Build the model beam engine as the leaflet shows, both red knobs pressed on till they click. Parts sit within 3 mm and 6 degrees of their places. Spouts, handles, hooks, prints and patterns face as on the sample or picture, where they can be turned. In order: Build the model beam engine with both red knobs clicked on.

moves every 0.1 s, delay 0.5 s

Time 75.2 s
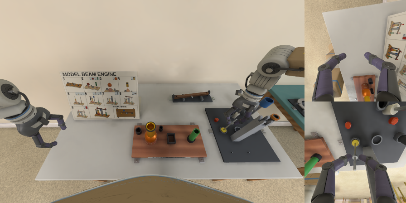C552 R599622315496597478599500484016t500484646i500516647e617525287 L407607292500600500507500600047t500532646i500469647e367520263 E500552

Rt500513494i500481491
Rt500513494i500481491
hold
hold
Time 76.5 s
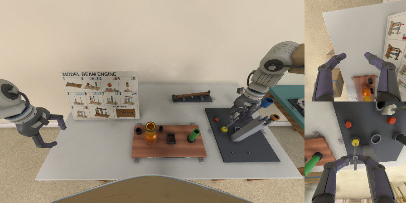C552 R598619316496597478599500484009t500488646i500513646e617523286 L407607292500600500507500600047t500532646i500469647e366520263 E500552

R456471501499507500500e474477508
R455471497500507500500e477479505
R455472493500507500500e480484504
R456474489500507501500e481484502
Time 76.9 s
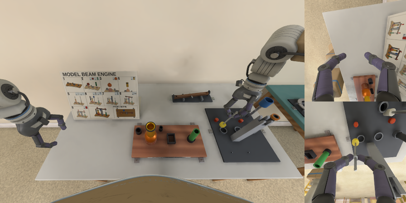C552 R590608318496598478598500482009t500488646i500513646e614518288 L407607292500600500507500600047t500532646i500469647e367520263 E500552

R458475487500507501500e481482500
R458475485500508501500e481485500
R460477485499508501500
R459479485499507501500
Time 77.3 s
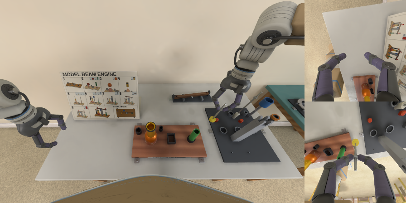C552 R572596319494598479596499472009t500488646i500513646e604509290 L407607292500600500507500600047t500532646i500469647e367520263 E500552

R457480486500507500500
R455482486500507500500
R453483487500507501500
R454485489500507501500
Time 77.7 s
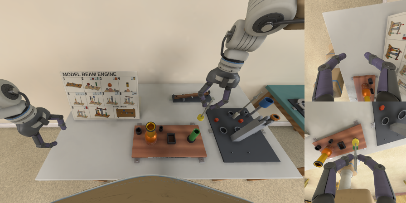C552 R552585314492598480593500462009t500488646i500513646e596501290 L407607292500600500507500600047t500532646i500469647e367520263 E500552

R454487490500507501500
R457491491500507501500
R461495492500506501500
R468500493500505501500
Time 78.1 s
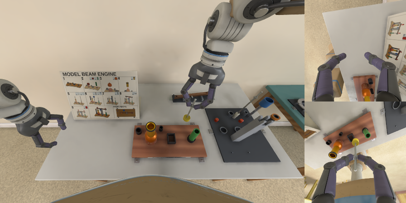C552 R533577308490598481588499452009t500488646i500513646e586497292 L407607292500600500507500600047t500532646i500469647e367520263 E500552

R474505495500504501500
R482510496500504500500
R489513497500503500500
R495511498
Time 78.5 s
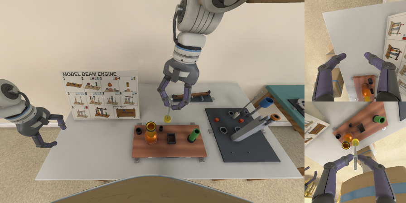C552 R513572304488598482582500443009t500488646i500513646e572496293 L407607292500600500507500600047t500532646i500469647e367520264 E500552

R499508499
R501504499
hold
hold
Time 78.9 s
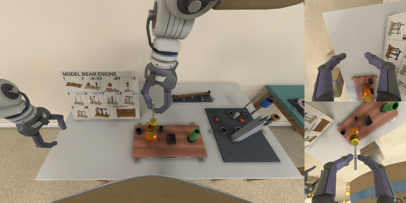C552 R501574302487597482578499438009t500488646i500513646e562498294 L407607292500600500507500600047t500532646i500469647e367520264 E500552

hold
hold
R502499499
R503499499
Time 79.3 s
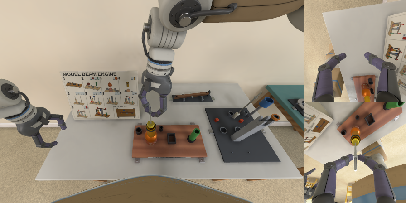C552 R499578302486597482578499437009t500488646i500513646e560501295 L407607292500600500507500600047t500532646i500469647e367520264 E500552

hold
hold
hold
hold
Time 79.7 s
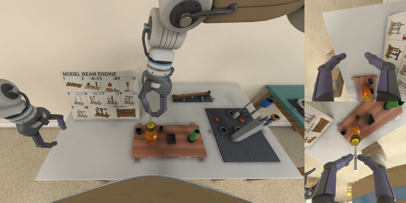C552 R499578302486597482578499437009t500488646i500513646e561501295 L407607292500600500507500600047t500532646i500469647e367520264 E500552

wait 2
R501500499
R501502500
R501504500500500501500
R502505499
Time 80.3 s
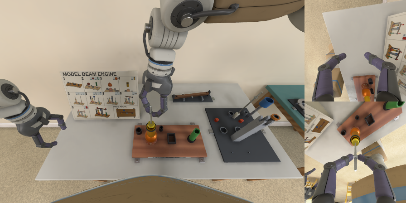C552 R499578302486597482578499437009t500488646i500513646e561501295 L407607292500600500507500600047t500532646i500469647e367520264 E500552

R502504499
R501504499
R501503498
R501503498
R501502499500500500500
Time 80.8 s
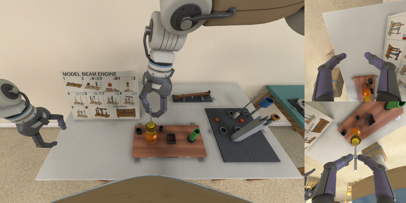C552 R499580302486597482578500437009t500488646i500513646e561502296 L407607292500600500507500600047t500532646i500469647e367520264 E500552

hold
hold
hold
R502503499
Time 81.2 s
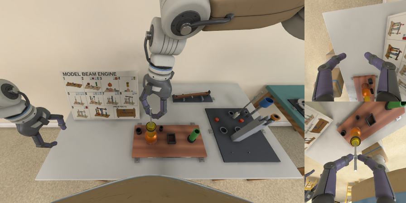C552 R499582302486597482578500437009t500488646i500513646e561504296 L407607292500600500507500600047t500532646i500469647e367520264 E500552

R502509499
R501514498
R501518498
R501518498
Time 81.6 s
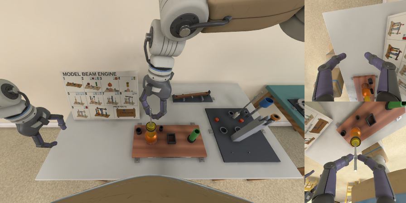C552 R499583302486597482578500437009t500488646i500513646e561504297 L407607292500600500507500600047t500532646i500469647e367520264 E500552

R501515499
R501511499
R501509499
R502506498
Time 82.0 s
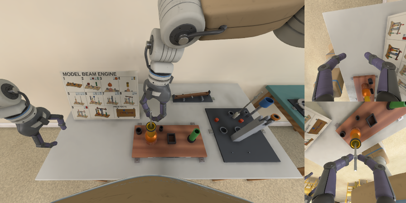C552 R499588302486597482578500437009t500488646i500513646e561506298 L407607292500600500507500600047t500532646i500469647e367520264 E500552

hold
R501500499
hold
hold
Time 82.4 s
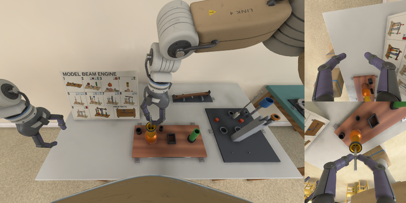C552 R499594302486597482578500437009t500488646i500513646e561511299 L407607292500600500507500600047t500532646i500469647e367520264 E500552

hold
Rt500506497i500490496
Rt500501500i500499500
Rt500498500i500502500
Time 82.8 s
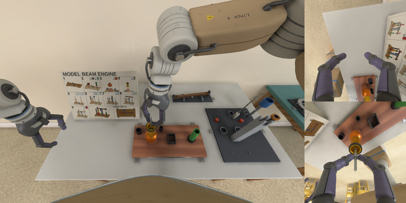C552 R499596302486597482578500437009t500488646i500513646e561512300 L407607292500600500507500600047t500532646i500469647e367520264 E500552

Rt500496500i500504500
Rt500493500i500506500
Rt500493500i500507500
Rt500496500i500504500
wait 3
R501496499
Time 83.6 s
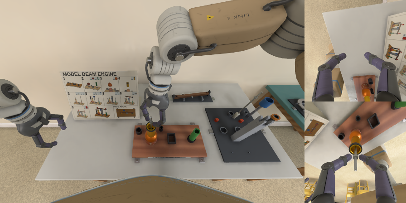C552 R499596302486597482578500437020t500481646i500518646e561512300 L407607292500600500507500600047t500532646i500469647e367520264 E500552

R501491499
R502484499
R502478498
R501471498500501500500e500481492
R502466499500504500500e500478490
R508462500500508499500
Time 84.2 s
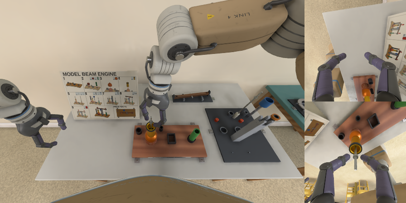C552 R499595302486597482578500437025t500479646i500521646e561512300 L407607292500600500507500600047t500532646i500469647e367520264 E500552

R519459500500513499500
R531461502500517499500e531475487
R541467504501519499500e539478486
R547475504501519499500e542483484
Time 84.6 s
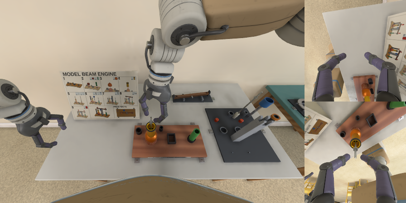C552 R499585302485597482577500436025t500479646i500521646e562506298 L407607292500600500507500600047t500532646i500469647e367520264 E500552

R550480504500519499500e543486482
R551484505500518499500e540492482
R552488506500518498500e538493480
R553491505500519498500e535494478
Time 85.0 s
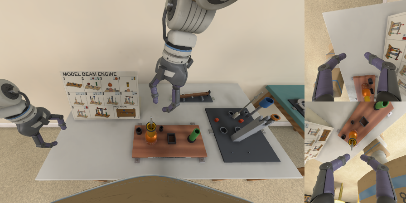C552 R509569304483598487562500421025t500479646i500521646e571496293 L408607292500600500507500600047t500532646i500469647e367520264 E500552

R553492505500519498500e533494475
R554495506500519498500e529496475
R554497507500519498500e526500478
R553499508500519498500e521500479
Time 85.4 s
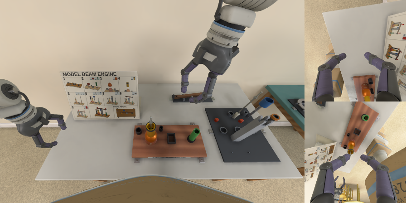C552 R530560306481598493537501407025t500479646i500521646e591490285 L407607292500600500507500600047t500532646i500469647e367520264 E500552

R552502510500519498500e518502483
R552504511500519498500e516506488
R551506512500518498500e514508493
R552509515500519497500
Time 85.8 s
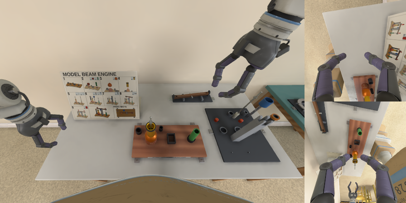C552 R553558310481598498508500400025t500479646i500521646e606488274 L407607292500600500507500600047t500532646i500469647e367520264 E500552

R550511516500519497500
R548513518500519497500
R547514520500519497500
R547516521500519498500
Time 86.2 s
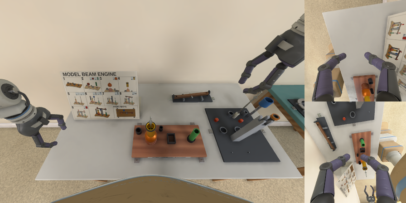C552 R576559315482598503479499402025t500479646i500521646e616490266 L407607292500600500507500600047t500532646i500469647e367520264 E500552

R546518522500520498500
R542520522500519497500
R535520520500516497500
R528520516500514498500
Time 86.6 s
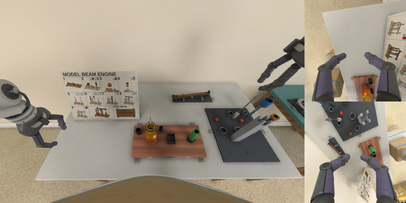C552 R597565322486599506453499412025t500479646i500521646e621495265 L407607292500600500507500600047t500532646i500469647e367520264 E500552

R520521511500512498500
R511518507501508498500
R505513503501505499500
R501508500
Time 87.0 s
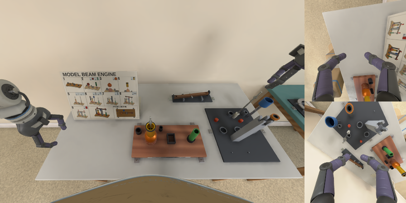C552 R616574332490599508430499429025t500479646i500521646e621500270 L407607292500600500507500600047t500532646i500469647e366520264 E500552

hold
hold
hold
hold
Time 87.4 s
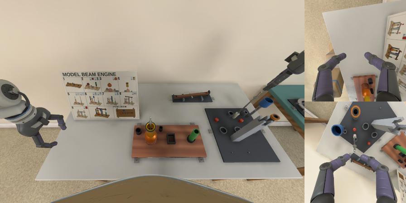C552 R623582336493599510420500440025t500479646i500521646e620506275 L407607292500600500507500600047t500532646i500469647e366520263 E500552

hold
R499499499
R498499499
hold
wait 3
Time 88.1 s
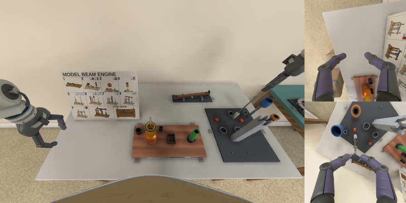C552 R623584337493599510419500441025t500479646i500521646e621507276 L407607292500600500507500600047t500532646i500469647e366520264 E500552

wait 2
R500501499
R501504499
R501510498
R500514498
R500518498
R500519499
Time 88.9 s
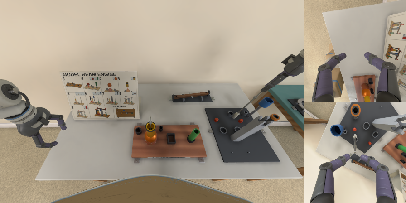C552 R623584337493599510419500441025t500479646i500521646e621507276 L407607292500600500507500600047t500532646i500469647e366520264 E500552

R500518499
R500515499e503514503
R499511498e503514503
R500508498e501509503
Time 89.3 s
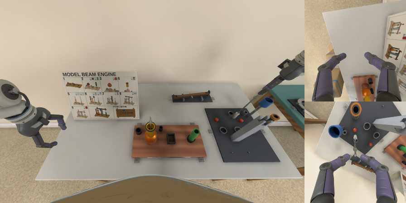C552 R623589337493599510419500441025t500479646i500521646e622510276 L407607292500600500507500600047t500532646i500469647e366520264 E500552

R500505498e500506503
R499502499
hold
hold
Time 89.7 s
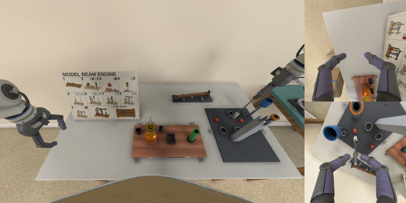C552 R623597337493599510419500441025t500479646i500521646e624514277 L407607292500600500507500600047t500532646i500469647e366520263 E500552

hold
Rt500505500i500495500
R500499498
Rt500505500
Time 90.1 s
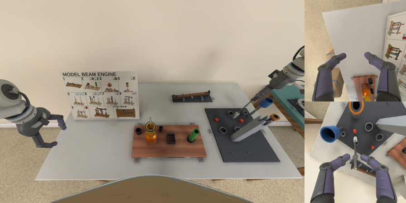C552 R623600337493599510419500441025t500479646i500521646e625518277 L407607292500600500507500600047t500532646i500469647e366520264 E500552

Rt500505500i500495500
Rt500505500i500495500
Rt500505500i500495500
Rt500502499i500496499
Rt500507497i500489495
Rt500511494i500482491
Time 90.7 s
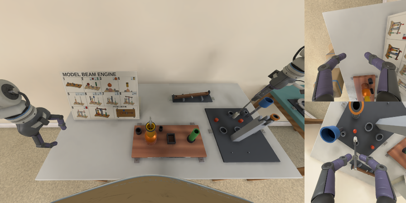C552 R624600337493599510419500441016t500484646i500517646e625518277 L407607292500600500507500600047t500532646i500469647e366520264 E500552

Rt500512494i500481491
Rt500513494
hold
hold
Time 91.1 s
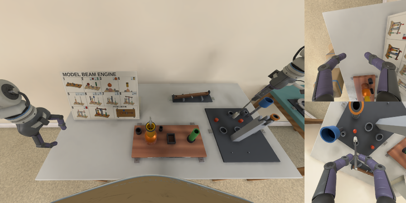C552 R624600337493599510419500441011t500487646i500515647e625518277 L407607292500600500507500600047t500532646i500469647e366520264 E500552

R499494499
R499488499t500509497i500487495
R499482499t500505498i500492497
R498477498500501500500
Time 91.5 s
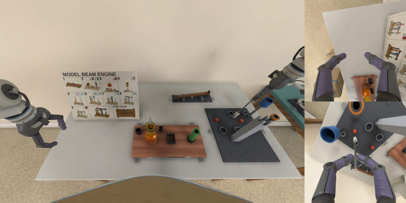C552 R623600337493599510419500441009t500488645i500513646e625518277 L407607292500600500507500600047t500532646i500469647e366520264 E500552

R493474495500502500500t500506498
R487473493500502500500
R478472488500503500500
R471472484500504500500t500507497i500490496e498481490
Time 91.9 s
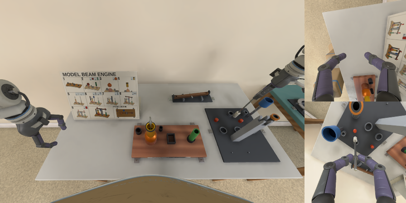C552 R623597337493599510419500441009t500487646i500513646e625517276 L407607292500600500507500600047t500532646i500469647e366520263 E500552

R464473481500504500500t500508497i500489496e496477489
R459475478499504500500t500510496i500487495e495479490
R457475477499504501500t500511495i500485494e493479492
R456476477499504501500t500512495i500483493e491479493
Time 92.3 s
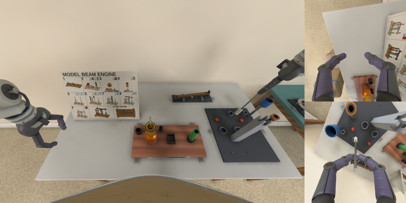C552 R620586335493599510418500443010t500487646i500513646e624512274 L407607292500600500507500600047t500532646i500469647e366520264 E500552

R456478477499504501500t500513495i500481492e490481495
R455480477499504501500e486479496
R456483477499504501500e484480498
R456485477499504501500t500512494e484483501
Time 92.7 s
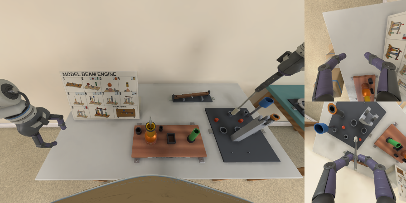C552 R604575327495599511414501449009t500488646i500513646e624503269 L407607292500600500507500600047t500532646i500469647e366520264 E500552

R455488478499504501500e483485504
R455491479499504501500
R458494481499504501500
R462497482499503501500
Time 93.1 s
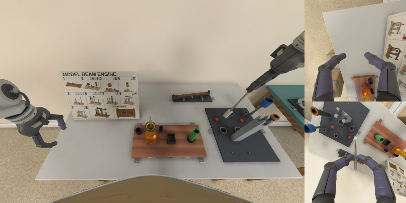C552 R585566318495599511411501454008t500488646i500513646e620494265 L407607292500600500507500600047t500532646i500469647e367520264 E500552

R467502485500502501500
R472506487500502501500
R480511490499502502500
R488513493t500510496i500484493
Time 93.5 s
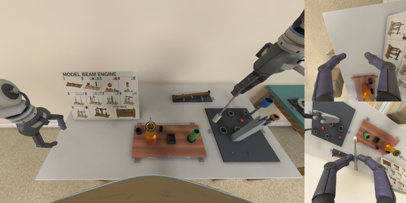C552 R566562309496599512408501460008t500488646i500513646e613487266 L407607293500600500507500600047t500532646i500469647e367520264 E500552

R495512496500501501500t500509496i500485494
R498508498t500505498i500491497
R500504498
hold
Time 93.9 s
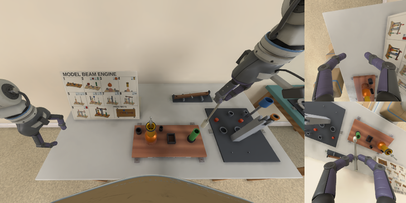C552 R553564303497599512407501463008t500488645i500513646e605484270 L407607293500600500507500600047t500532646i500469647e367520264 E500552

hold
hold
hold
hold
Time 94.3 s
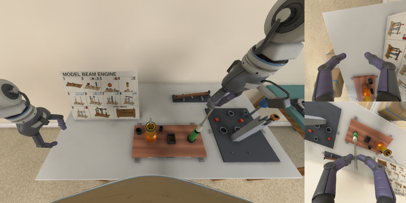C552 R550569302496599511406500465009t500488646i500514647e603486274 L407607292500600500507500600047t500532646i500469647e367520264 E500552

R502499499
hold
hold
hold
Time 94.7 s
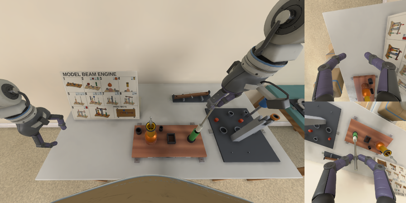C552 R550569302496599511406500465010t500488646i500514647e603486274 L407607292500600500507500600047t500532646i500469647e367520264 E500552

R501499499
hold
hold
hold
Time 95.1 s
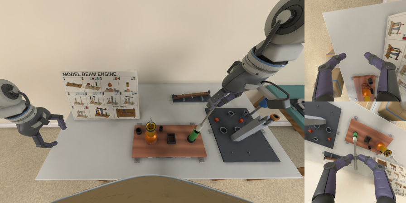C552 R550569302496599511406500465010t500488646i500514647e604486274 L407607292500600500507500600047t500532646i500469647e367520264 E500552

R501500498
R502501498500500501500
R502501499
R502501499500500501500
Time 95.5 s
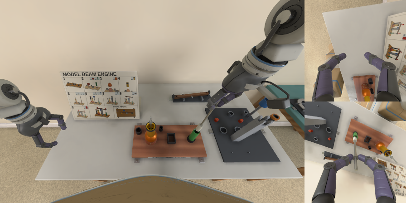C552 R550569302496599511406500465010t500488646i500514647e604486274 L407607292500600500507500600047t500532646i500469647e367520264 E500552

R501501498500500501500
R501502498
R501502499500500501500
R501503499
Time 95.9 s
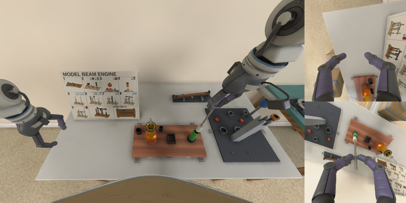C552 R551570302495599511406499465010t500488646i500514647e604487274 L407607292500600500507500600047t500532646i500469647e367520264 E500552

R501503499
R501503499
R501503498
R501503498
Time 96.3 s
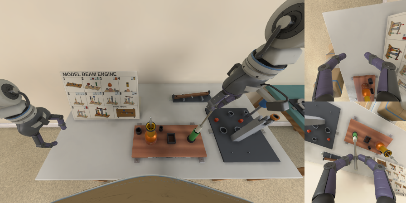C552 R551571302494599511406498465010t500488646i500514647e605487274 L407607292500600500507500600047t500532646i500469647e367520264 E500552

hold
hold
hold
R500504499
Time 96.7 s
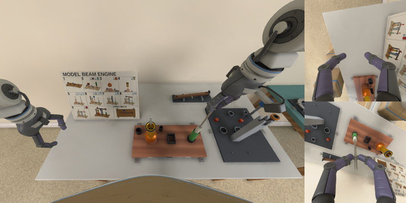C552 R551572302493599511406498465010t500488646i500514647e606489275 L407607292500600500507500600047t500532646i500469647e367520264 E500552

R500511499
R501519499
R501524498
R501526498
R501526498
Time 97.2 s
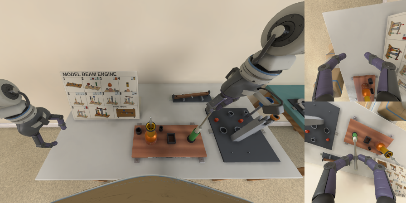C552 R551573302493599511406498465010t500488646i500514647e606489275 L407607292500600500507500600047t500532646i500469647e367520264 E500552

R501523499t500507497i500489495
R501520499t500508497i500487495
R501516498t500507498i500489496
R501511498t500505498i500491497
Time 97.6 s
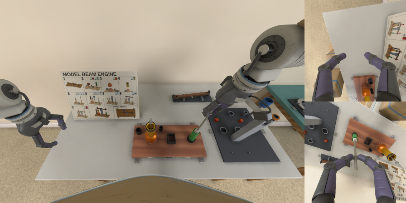C552 R551581302493599511406498465010t500488646i500514647e605493280 L407607292500600500507500600047t500532646i500469647e367520264 E500552

R501507499
R501503499
hold
R501499499
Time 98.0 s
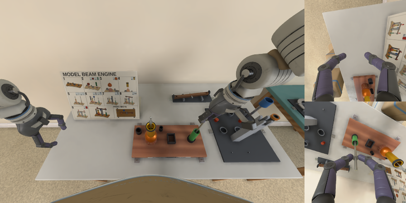C552 R551592302493599511406498465009t500488646i500514646e604499285 L407607292500600500507500600047t500532646i500469647e367520264 E500552

hold
hold
Rt500503499i500495498
Rt500501500i500499500
